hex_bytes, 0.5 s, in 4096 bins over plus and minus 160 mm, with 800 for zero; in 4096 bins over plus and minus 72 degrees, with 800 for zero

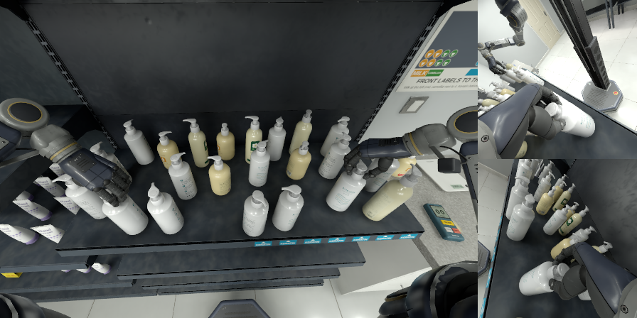R 358 414 335, 0 100 1, -85 -1 52, 25, tips 15 28 123, 22 68 125, 5 69 126, -12 63 122, -28 64 109. L -341 415 250, 1 100 0, -91 1 41, 24, tips 15 -30 123, 22 -70 125, 4 -68 125, -12 -63 122, -28 -66 109. Base. Camera 593, 0 73 69, 100 0 0

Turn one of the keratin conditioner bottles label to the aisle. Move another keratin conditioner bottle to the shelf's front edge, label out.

65A7557D77F28144E0F1281B8807A080079E7CF7FE7AA7D78007DB8007FF7DA8009233987DE8097F7702E7B800800800800800800800800800800800800800800800800800800
